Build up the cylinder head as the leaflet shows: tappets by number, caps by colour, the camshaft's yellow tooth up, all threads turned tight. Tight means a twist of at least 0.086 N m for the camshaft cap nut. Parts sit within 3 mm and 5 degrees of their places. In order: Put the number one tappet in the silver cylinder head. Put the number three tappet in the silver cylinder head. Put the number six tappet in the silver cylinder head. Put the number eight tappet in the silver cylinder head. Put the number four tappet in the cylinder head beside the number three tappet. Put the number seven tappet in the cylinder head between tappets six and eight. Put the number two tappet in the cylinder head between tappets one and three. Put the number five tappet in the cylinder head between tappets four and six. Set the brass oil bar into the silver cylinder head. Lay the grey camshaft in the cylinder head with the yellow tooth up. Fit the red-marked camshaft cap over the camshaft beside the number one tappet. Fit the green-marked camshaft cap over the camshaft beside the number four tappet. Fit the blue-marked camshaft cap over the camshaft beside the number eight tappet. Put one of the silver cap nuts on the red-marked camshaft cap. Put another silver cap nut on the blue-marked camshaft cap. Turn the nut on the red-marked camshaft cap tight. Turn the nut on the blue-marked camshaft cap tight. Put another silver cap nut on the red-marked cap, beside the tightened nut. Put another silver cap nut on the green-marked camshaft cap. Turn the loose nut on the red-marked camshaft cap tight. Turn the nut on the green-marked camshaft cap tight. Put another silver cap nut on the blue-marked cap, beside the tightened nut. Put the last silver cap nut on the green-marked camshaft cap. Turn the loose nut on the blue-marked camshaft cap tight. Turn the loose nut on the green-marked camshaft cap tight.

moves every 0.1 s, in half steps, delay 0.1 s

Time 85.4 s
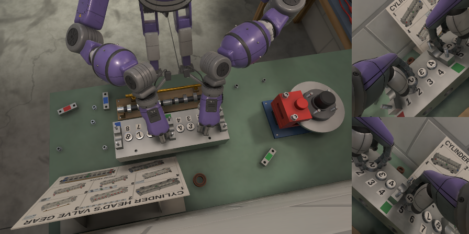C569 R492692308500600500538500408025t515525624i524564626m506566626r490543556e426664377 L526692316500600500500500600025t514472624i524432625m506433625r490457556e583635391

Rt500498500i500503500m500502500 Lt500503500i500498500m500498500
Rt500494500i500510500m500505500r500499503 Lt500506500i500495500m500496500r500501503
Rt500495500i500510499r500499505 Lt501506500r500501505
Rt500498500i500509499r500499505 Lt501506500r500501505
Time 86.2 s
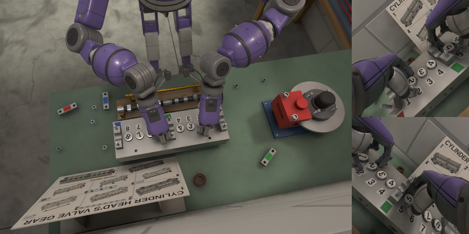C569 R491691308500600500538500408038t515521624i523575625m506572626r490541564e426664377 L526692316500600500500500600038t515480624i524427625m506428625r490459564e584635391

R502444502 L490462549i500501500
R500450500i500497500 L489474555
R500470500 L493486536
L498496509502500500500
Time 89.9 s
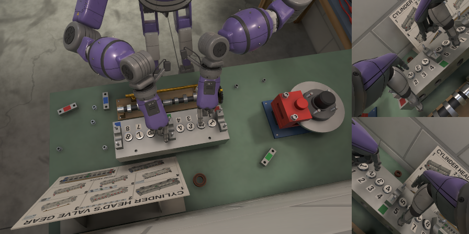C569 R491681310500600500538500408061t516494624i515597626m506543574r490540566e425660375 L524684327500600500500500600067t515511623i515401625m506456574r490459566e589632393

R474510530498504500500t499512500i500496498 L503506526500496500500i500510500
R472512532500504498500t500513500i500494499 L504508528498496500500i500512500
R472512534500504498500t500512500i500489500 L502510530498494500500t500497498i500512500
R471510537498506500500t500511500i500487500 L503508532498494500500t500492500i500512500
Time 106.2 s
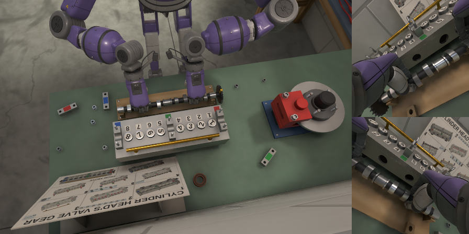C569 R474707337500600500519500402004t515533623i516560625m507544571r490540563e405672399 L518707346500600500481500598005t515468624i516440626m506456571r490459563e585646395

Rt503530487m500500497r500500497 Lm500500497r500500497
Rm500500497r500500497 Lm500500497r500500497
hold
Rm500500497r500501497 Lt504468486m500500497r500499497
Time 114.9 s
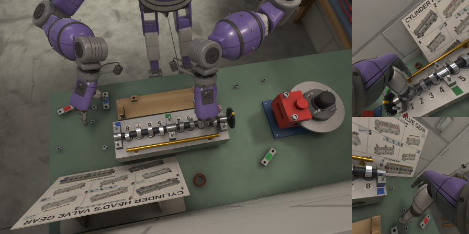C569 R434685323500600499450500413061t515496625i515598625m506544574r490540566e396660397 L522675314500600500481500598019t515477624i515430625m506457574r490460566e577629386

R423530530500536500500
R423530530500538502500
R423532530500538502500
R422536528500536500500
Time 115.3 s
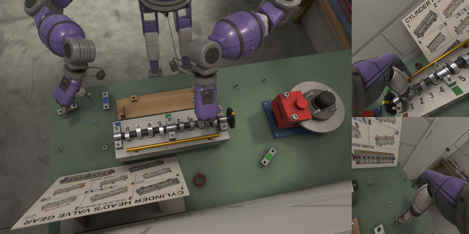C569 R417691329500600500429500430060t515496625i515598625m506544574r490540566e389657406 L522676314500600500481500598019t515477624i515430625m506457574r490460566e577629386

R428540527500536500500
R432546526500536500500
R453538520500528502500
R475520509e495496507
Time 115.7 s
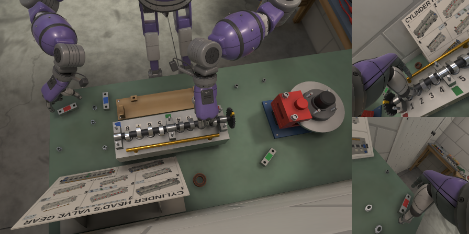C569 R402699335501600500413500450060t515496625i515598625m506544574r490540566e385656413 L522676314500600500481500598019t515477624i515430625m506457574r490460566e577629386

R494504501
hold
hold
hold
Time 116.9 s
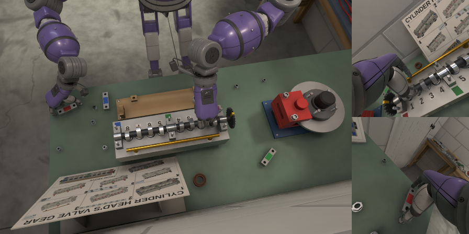C569 R399714336500600500413500452060t515496625i515598625m506544574r490540566e386660415 L522675314500600500481500598019t515477624i515430625m506457574r490460566e577629386

R500500500
Rt500505500i500494500
Rt500511500i500489500
Rt500511500i500489500
Rt499502500i500498500m500500499
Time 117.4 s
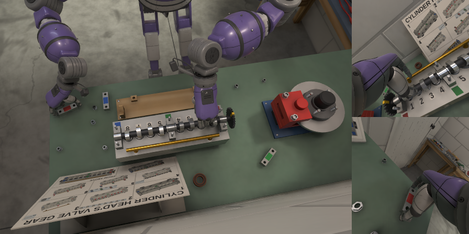C569 R399714336500600500413500452049t516503625i515590625m506544574r490540566e386660415 L522676314500600500481500598019t515477624i515430625m506457574r490460566e577629386

Rt500506501i501493501m500500498r500501498
Rt500514500i501486500m500500497r500500497
Rt501517500i501484500m500500497r500500497
Rt501518499i501483499m500500497r500500497
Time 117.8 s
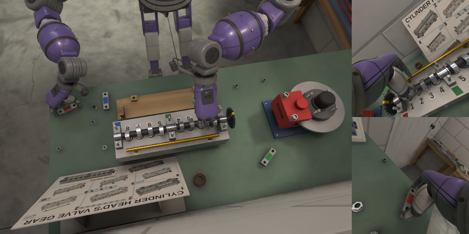C569 R399714336500600500412500452047t515504625i515588626m506544572r490540564e386660415 L522676314500600500481500598019t515477624i515430625m506457574r490460566e577629386

Rm500500497r500500497
Rm500500497r500500497
Rm500500497r500500497
R500490500
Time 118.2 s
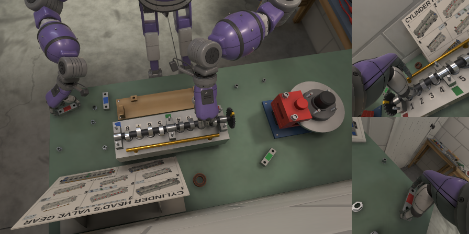C569 R399714336500600500413500452047t516505625i515588626m506544568r490540560e386660415 L522676314500600500481500598019t515477624i515430625m506457574r490460566e577629386

R500472500m500500497r500501497
R500456500
R500446500m500500497
R500456500m500501498r500501499
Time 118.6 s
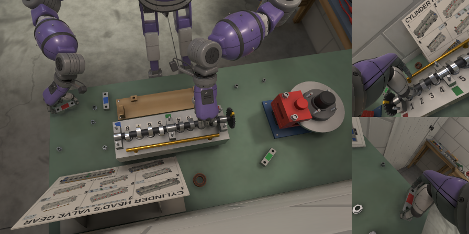C569 R399708336500600500412500452047t516505625i515588626m506544565r490541557e385658415 L522675314500600500481500598019t515477624i515430625m506457574r490460566e577629386

hold
R500496500
hold
hold
B504498500
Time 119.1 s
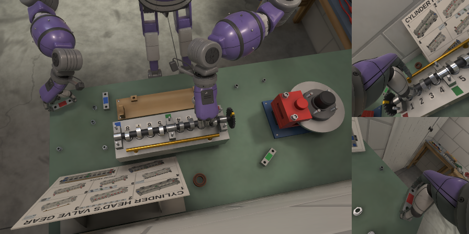C569 R399704336500600500413500452047t516505625i515588626m506545563r490542556e384656415 L522676314500600500481500598019t515477624i515430625m506457574r490460566e577629386

B514494500
B529488500
L498504492502500500500 B543482500
R500506490502498500500 B550479500
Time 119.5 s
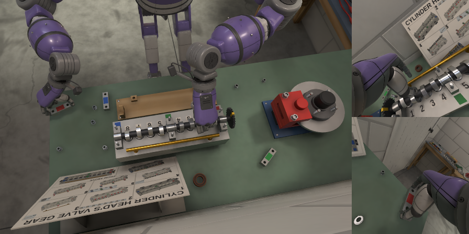C569 R397703329500600499413500452047t516505625i515588626m506545563r490542556e383656409 L520675307500600499481501598019t515477624i515430625m506457574r490460566e575629381

B550479500
B544481500
B532486500
B517493500
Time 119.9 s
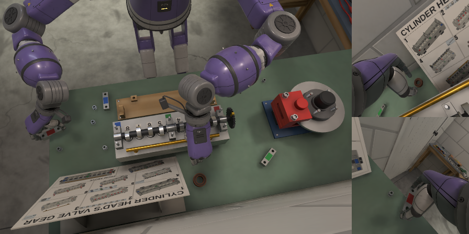C569 R393704306500600501413500451047t516505625i515588626m506545563r490542556e378656388 L516676285500600500481500598019t515477624i515430625m506457574r490460566e571629359

hold
R502494508
hold
hold
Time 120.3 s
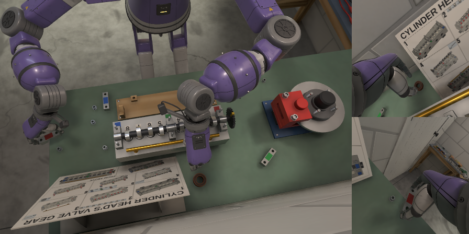C569 R392703305500600500413500451047t516505625i515588626m506545563r490542556e377656383 L515675283500600500481500598019t515477624i515430625m506457574r490460566e570629354

hold
hold
hold
hold
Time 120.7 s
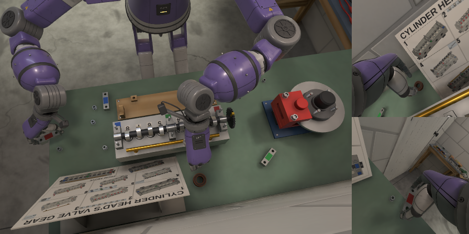C569 R392704304500600500413500451047t516505625i515588626m506545563r490542556e377656383 L515675283500600500481500598019t515477624i515430625m506457574r490460566e570629355

Rt502518499i500483499r500501499
hold
R502490502500498500500 L504502501500502500500t500505500i500495500
R511464502500492500500 L515504503500506500500t500510500i500489500
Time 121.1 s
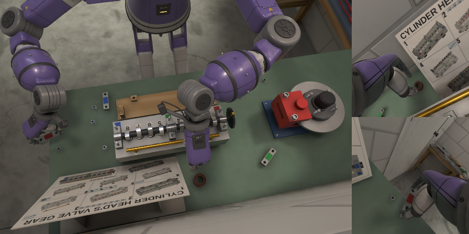C569 R392704304500600500413500451047t517505625i514588625m506545563r490543555e377656383 L515676282500600500481500598019t515477624i515430625m506457574r490460566e570629355

R525438503500486500500 L527508504500508500500t500515500i500485500
R550424504500480500500 L536512505500512500500t500517500i500483500
R575426507500476500500t500517500i502483500 L542516506500514500500t500518500i500483500
R589436508500474500500 L548518506500516500500t500513500i500488500
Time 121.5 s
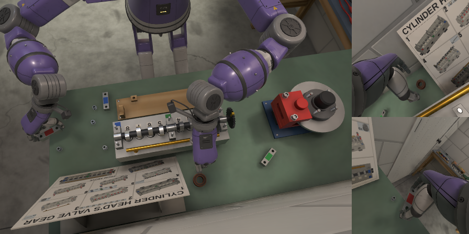C569 R399691305500600500419500441047t517505625i514588625m506545563r490543555e376652382 L521677283500600500487500599046t515494625i515411625m506457574r490460566e575630357

R598448508502474500500 L553518507500518500500
R604456509502476500500e532510446 L553518507500518500500
R604462509500476500500e529492441 L550518506500518500500
R606466509500476500500t499517499e530482437 L552518505500518500500
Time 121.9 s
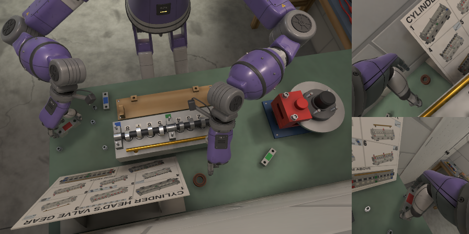C569 R420681307499600500431500428047t517505625i515588626m506545563r490543555e381655373 L531681285500600500500500600060t515504624i515402625m506457574r490460566e584632363

R606474511502476498500e531468432 L553520507500518502500
R608476510502476498500e530452430 L553516507500518502500
R608478510500476498500e538446427 L553520507500518500500
R608478508500476498500e548452429 L552516505500518500500
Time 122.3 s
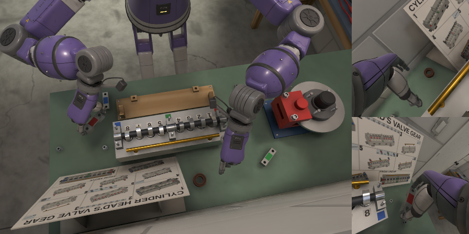C569 R442675309499600500444500417047t515505625i515588626m506545563r490543555e388648359 L542685286500600500513500599060t515505624i515402625m506457574r490460566e591634369

R610482510500474498500e559460432 L553518507500518500500
R610484510500474500500e567466437 L552516505500518500500
R608486510502476500500e574468442 L553520507500518500500
R612488509502476498500e578460443 L553520507500518500500
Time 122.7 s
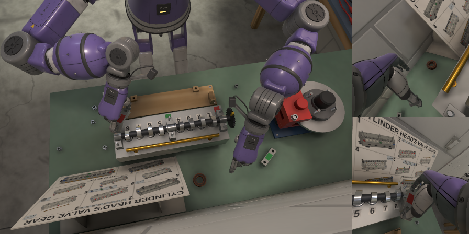C569 R464672311499600500460499408047t515505625i515588626m506545563r490543555e399640345 L553688287500600500526500597060t515504624i515402625m506457574r490460566e596634375

R612488509500476498500e579448449 L553516507500518500500
R609492512500476500500e581442457 L551518508502518500500
R613490511500474500500e584434462 L552516505500518500500
R610494510502474498500e586432472 L552520505500518500500
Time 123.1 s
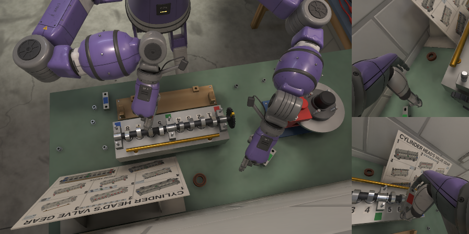C569 R487670313499600500476500403047t515505625i515588626m506545563r490543555e416630334 L563692289500600500538500592060t515504624i515402625m506457574r490460566e600635379

R610496510500476498500e590438479 L553520507500518500500
R610494510500476498500e589460486 L551516508500518500500
R611498512500476500500e592486491 L553518507500518500500
R613500511500474498500e589500496 L553518507500518500500
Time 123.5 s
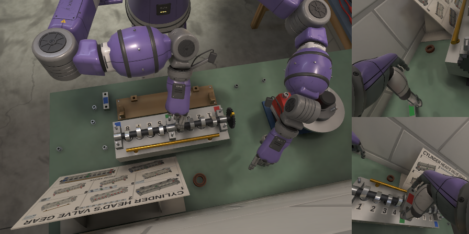C569 R510669315499600500493500400047t515505625i515588626m506545563r490543555e435618329 L574696290500600500550500587060t515504624i515402625m506457574r490460566e601637382

R610502510500476498500e588502502 L552516505500518498500
R610506510500476498500t502517500e585506507 L550518506500518498500
R602514509500476498500e578510510 L548516506500518500500
R584530509500480498500e561528510 L542516506500516500500
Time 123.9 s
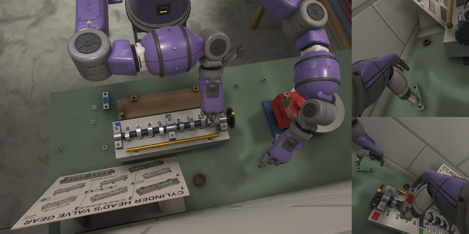C569 R533670317500600500511500401047t516505625i515588626m506545563r490543555e454618329 L585699291500600500560500580060t515504624i515402625m506457574r490460566e600640382

R560538506500486498500e545536509 L534514505500512500500
R531528504500492498500 L519508502
L506500501500502498500
hold
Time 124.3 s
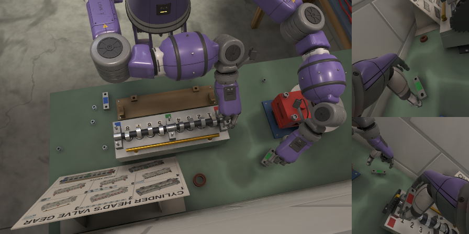C569 R544675318500600500519500402047t516505625i515588626m506545563r490543555e464623331 L591702292499600500566501575060t515504624i515402625m506457574r490460566e599641380

hold
hold
R502502500
R502506500500498500500
R500510500
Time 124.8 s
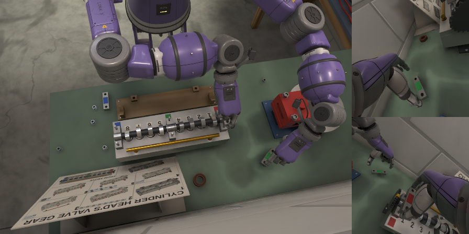C569 R544676318500600500519500402047t516505625i515588626m506545563r490543555e464624331 L591702292500600500566500575060t515504624i515402625m506457574r490460566e599641380

R500512500
R500512500
R500510500
R500510500t500517499
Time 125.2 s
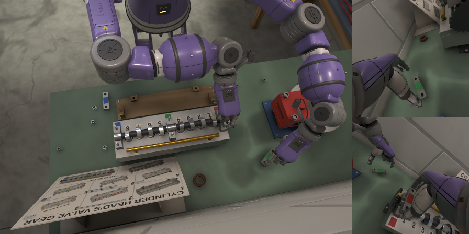C569 R544678318500600500520500402047t516505625i515588626m506545563r490543555e464625331 L591702292500600500566500575060t515504624i515402625m506457574r490460566e599641380

R500512500
R500512500
R500512500
R500512500
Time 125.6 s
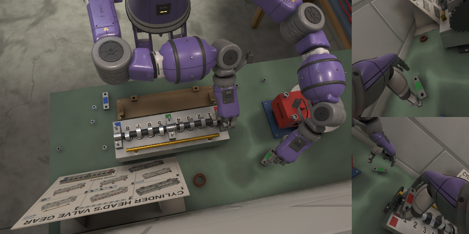C569 R544680318500600500520500402047t516505625i515588626m506545563r490543555e464626331 L591702292500600500566500575060t515504624i515402625m506457574r490460566e599641380

R500512500
R500512500
R500510500
R500506500
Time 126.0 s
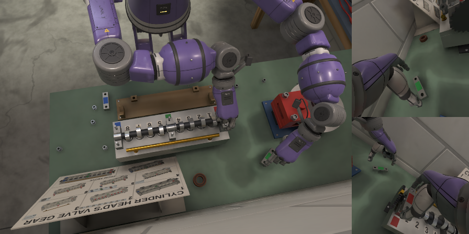C569 R544683318500600500520500402047t516505625i515588626m506545563r490543555e464628332 L591702292500600500566500575060t515504624i515402625m506457574r490460566e599641380

hold
hold
Rt500513500i501487500 L500528498
Rt500504500i500496500 L502552498
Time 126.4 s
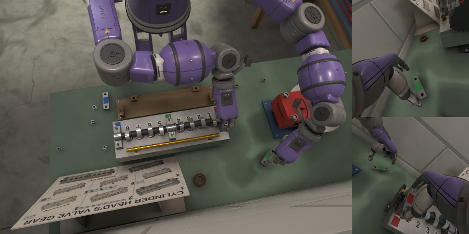C569 R544684318500600500520500402047t516505625i515588626m506545563r490543555e464628332 L591702292500600500566500575060t515504624i515402625m506457574r490460566e599641380

R500502500t500499500i500501500 L500560498500498500500
Rt500499500i500501500 L500544498500498500500
Rt500498500i500502500 L500528500
Rt500498500i500502500 L500518500
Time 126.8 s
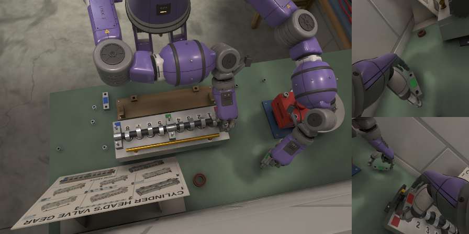C569 R544684318500600500520500402050t516503624i515590625m506545563r490543555e464629332 L591712292500600500565500576060t515504624i515402625m506457574r490460566e595646378

Rt500495500i500505500m500500502r500499502
R500500500m500499505r500499505
Rm500498507r500499505
Rm500499507r500499505 Lt500495500i500507500
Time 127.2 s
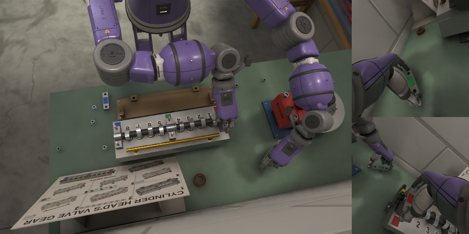C569 R544684318500600500520500402056t516499624i515595626m506545565r490542557e464629332 L591714292500600500565500576060t515504624i515402625m506457574r490460566e594647378

Rm500500505r500499505 Lt500489500i500512500
Rt499500500m500500504r500499505 Lt500489500i500506500
Rm500500502 Lt500497500i500505500
Lt500499500i500506500
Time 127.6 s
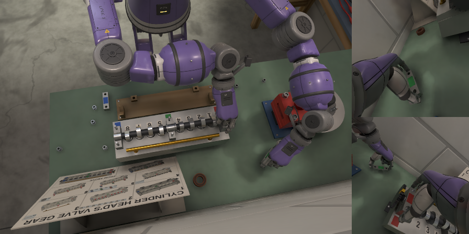C569 R544684318500600500520500402057t515498624i515596625m506543573r490541564e464629332 L591714292500600500565500576048t515497625i515410625m506457574r490460566e594647378

Lt500493500i500514500m500500498r500500498
Lt501483500i501518500m500500497r500500497
Lt501481500m500500497
L500500500t500479499i501518499m500500497r500500497
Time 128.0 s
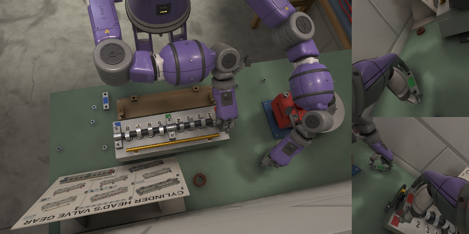C569 R544684318500600500520500402057t515498624i515596625m506543574r490541566e464629332 L591714292500600500565500576048t515498624i515414625m506457572r490459564e594647378

Lm500500497r500500497
Lm500500497
Lt501481500m500500497r500500497
hold
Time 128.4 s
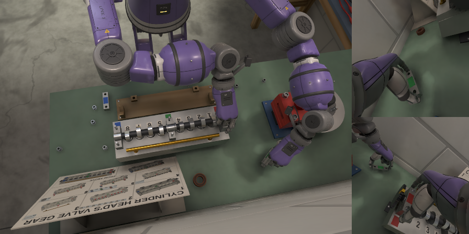C569 R544684318500600500520500402057t515498624i515596625m506543574r490541566e464629332 L591714292500600500565500576047t514497624i515413625m506456568r490459560e594647378

R500496500 L502484498m500500497r500499497
R500486500 L502454491
R500478500 L503420483m500500497
R500472500 L503398477m500499498r500499499e507448486
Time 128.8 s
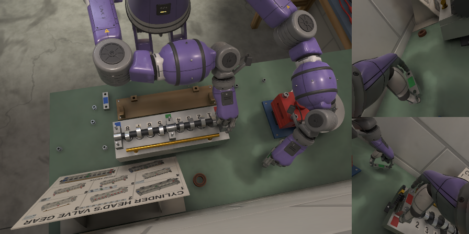C569 R544682318500600500520500402057t515498624i515596625m506543574r490541566e464628332 L591708291500600500565500576047t514497625i515413625m506456565r490459557e595646378

R500470500 L504390473e499442478
R500468500 L506388472e492442473
R500470500 L504394473
R500470500 L504398473
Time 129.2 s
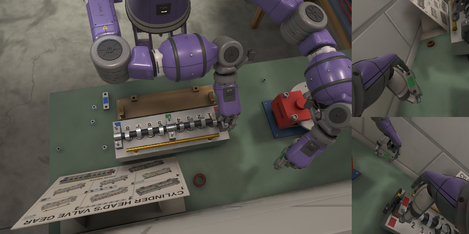C569 R544676318500600500520500402057t515498624i515596625m506543574r490541566e463625331 L592686285500600500565500576048t514497625i515413625m506456563r490458556e595635374

R500478500 L504424479
R498490500 L502464491
R500498500
hold
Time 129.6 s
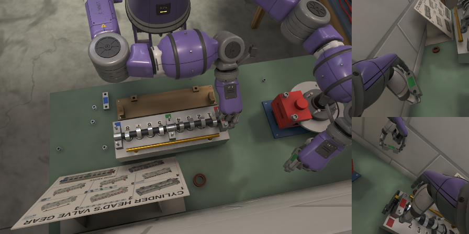C569 R544672318500600500520500402057t515498624i515596625m506543574r490541566e463623331 L593674282500600500565500576048t514497625i515413625m506456563r490458556e591627369

L500500500
B499499500
B495494500
B490487500
